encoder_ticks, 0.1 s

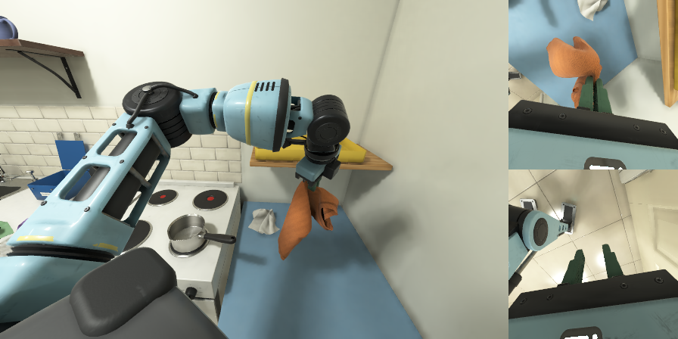R joints -13 37 -46 87 10 -47 29, 62 -284 550, 0 0 -100, 35 -94 0, 32. L joints 132 30 -109 98 94 -81 143, 510 155 1230, 42 11 -90, 89 -23 38, 4. Torso joints 517. Base. Head 36 26. Camera 87 54 1474, 73 52 -44, 58 -81 0
1897,2466,1521,3041,2167,1511,2373,32,3554,2387,811,3168,3121,1125,3680,4,517,0,0,2048,2453,2342

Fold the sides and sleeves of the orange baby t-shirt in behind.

1897,2466,1522,3042,2166,1510,2373,32,3550,2349,811,3136,3130,1138,3666,2,517,-3,6,2065,2452,2342
